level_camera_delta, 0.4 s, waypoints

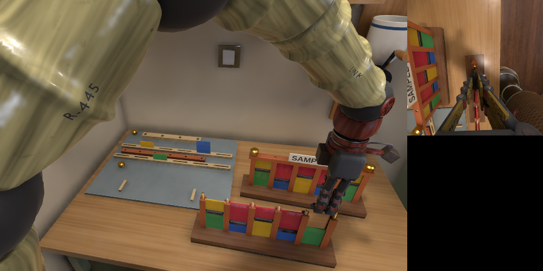R 278 479 398, 0 100 0, -21 0 -98, 13. Base. Camera 1490, -1 57 82, 100 2 0

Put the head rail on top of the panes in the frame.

R499523501500500499495 B500500500
